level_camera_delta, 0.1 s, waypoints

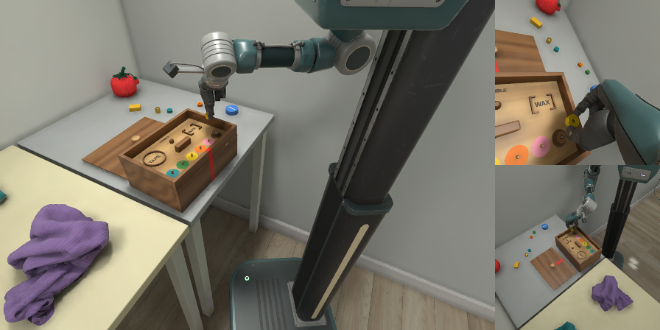R -99 396 656, 0 100 0, -28 0 96, 7, tips 15 30 124, 15 61 126, 6 44 63, -10 42 57, -22 41 51. Base. Camera 550, 2 67 74, 100 -3 0

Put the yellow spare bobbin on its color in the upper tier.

R480500450499491500493t501511497i502490497m500500500r500500500l501500500 B500500500
